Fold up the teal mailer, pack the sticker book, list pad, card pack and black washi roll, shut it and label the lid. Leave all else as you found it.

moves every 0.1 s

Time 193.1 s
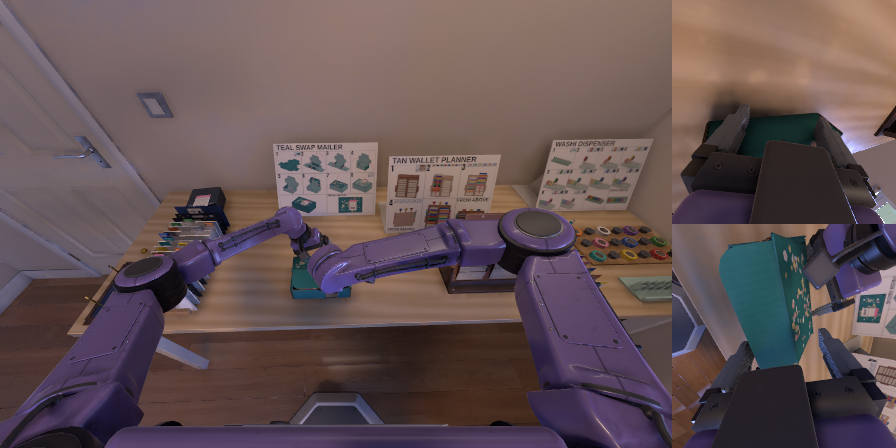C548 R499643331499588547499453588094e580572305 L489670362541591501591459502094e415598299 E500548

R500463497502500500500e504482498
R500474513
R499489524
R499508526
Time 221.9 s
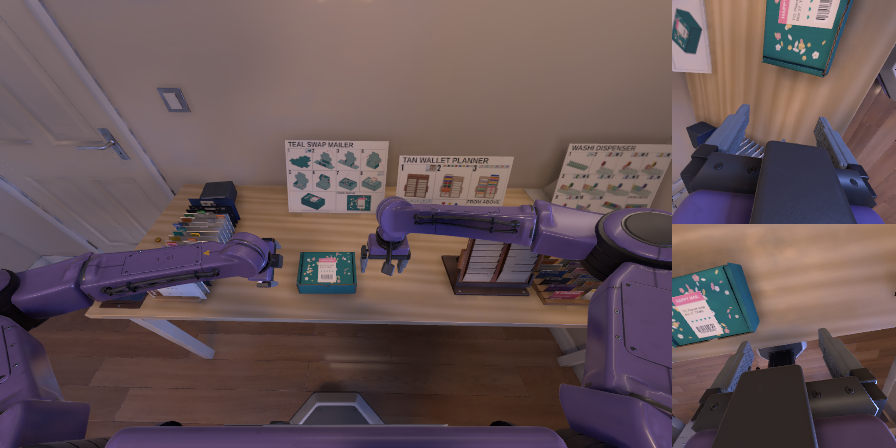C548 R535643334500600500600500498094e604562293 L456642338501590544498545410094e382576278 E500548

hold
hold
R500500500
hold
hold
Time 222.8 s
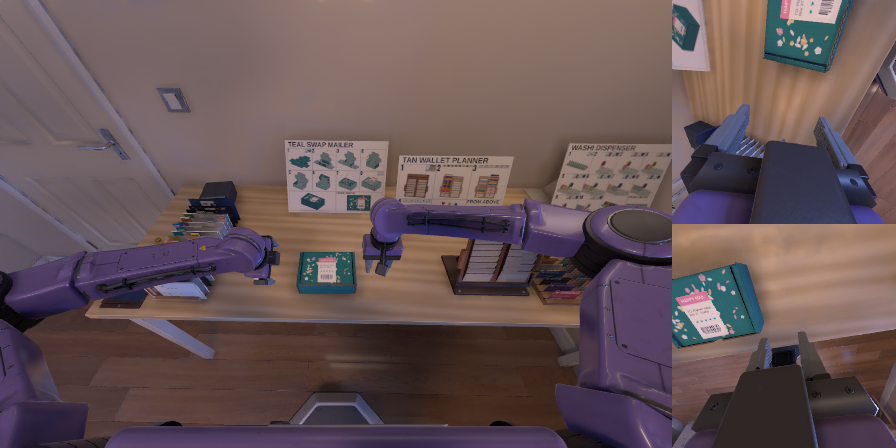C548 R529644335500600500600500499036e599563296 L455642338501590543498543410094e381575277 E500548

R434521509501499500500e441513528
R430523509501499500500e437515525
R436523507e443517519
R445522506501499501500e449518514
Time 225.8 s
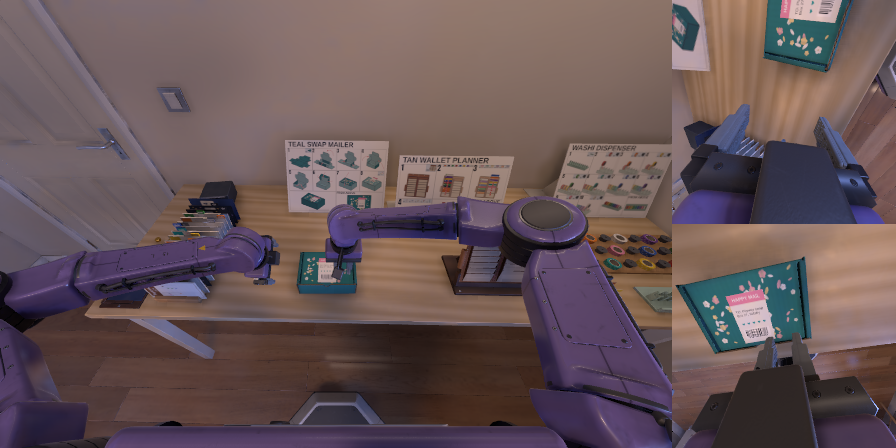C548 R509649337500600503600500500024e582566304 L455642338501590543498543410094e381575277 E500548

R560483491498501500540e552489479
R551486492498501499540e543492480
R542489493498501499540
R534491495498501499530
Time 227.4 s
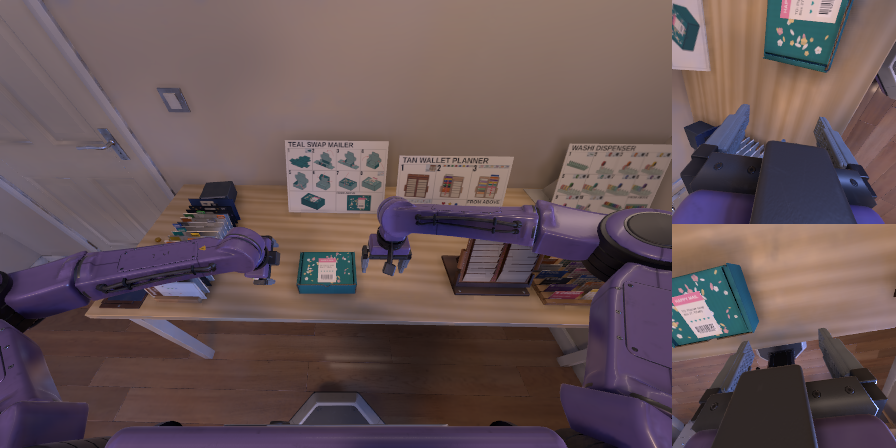C548 R535643334500600500600500498094e604562293 L455642338501590543498543410094e381575277 E500548

hold
hold
hold
hold
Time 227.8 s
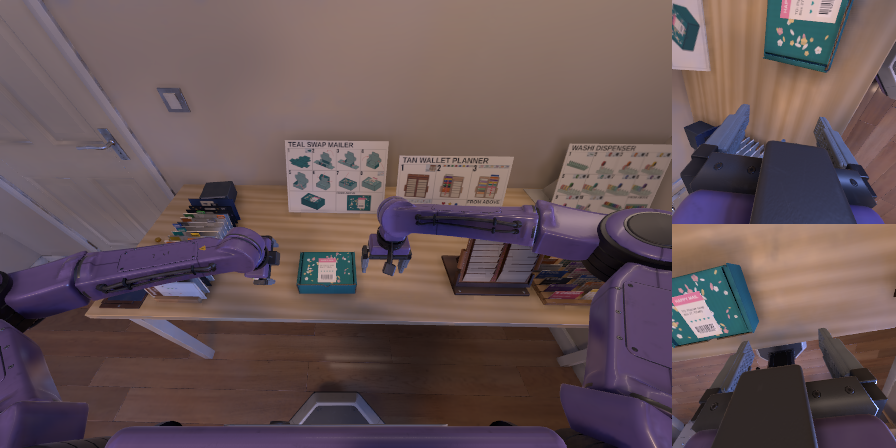C548 R535643334500600500600500498094e604562293 L455642338501590543498543410094e381575277 E500548

done
